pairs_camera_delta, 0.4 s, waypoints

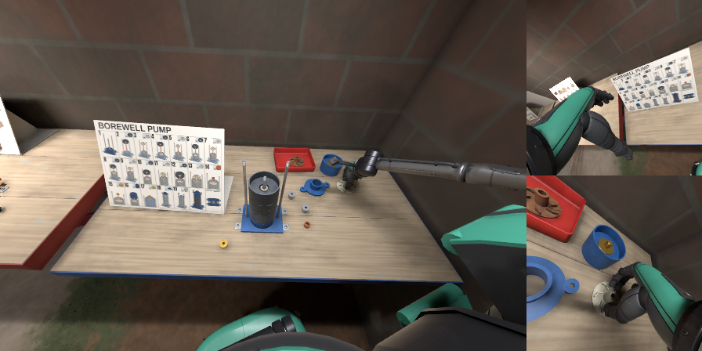R 352 30 739, 6 72 69, 30 -67 67, 35, tips 15 22 124, 24 72 125, 6 72 125, -10 40 66, -21 39 59. L -364 -76 188, -4 69 72, 34 69 -64, 96, tips 15 12 123, 21 -106 124, 4 -106 125, -13 -107 122, -28 -104 102. Base. Head -20 40. Camera 1307, 4 -69 -72

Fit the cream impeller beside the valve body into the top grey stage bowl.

R: position x=+0 y=+0 z=+0 rotation rx=+0.0 ry=-0.2 rz=-0.2 grip=-24 thumb thumb_x=+0 thumb_y=+12 thumb_z=+0 index index_x=+0 index_y=-14 index_z=+0 middle middle_x=+0 middle_y=-12 middle_z=+0 ring ring_x=+0 ring_y=+1 ring_z=-1 little little_x=+0 little_y=+1 little_z=+0 | L: position x=+0 y=+0 z=+0 | base forward=+0 left=+0 turn_left=+0.0
